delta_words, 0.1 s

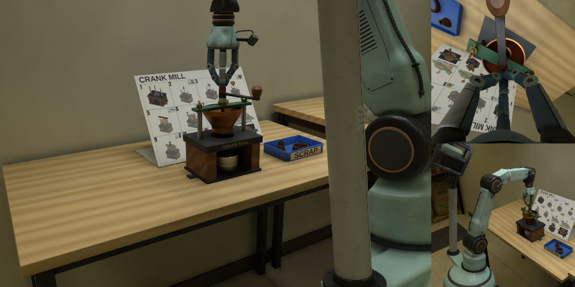R 19 163 1061, -1 100 1, -88 0 -48, 0, tips 0 -5 147, 7 6 147, -7 5 146. Base. Camera 431, 0 31 95, 100 1 0

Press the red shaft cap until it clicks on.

R left 1 down 1 away 1 tipaway 0 open 1t500508497i491493494m507495496 B500500500
